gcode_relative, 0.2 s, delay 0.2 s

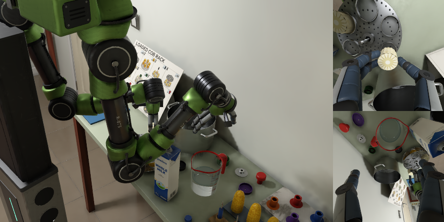R 445 -322 1167, 18 30 -94, -86 50 -1, 126, tips 0 -75 145, 12 74 147, -12 74 147. L 443 -17 993, 0 1 -100, 67 74 0, 35, tips 0 26 145, 12 -25 146, -12 -26 146. Base. Camera -398 -859 1902, 61 55 -57, 69 -72 3

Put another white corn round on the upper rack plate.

T2 G91 G1 X-0.7 Y0.6 Z-11.2 A0.0 B0.0 C0.0 S20.2
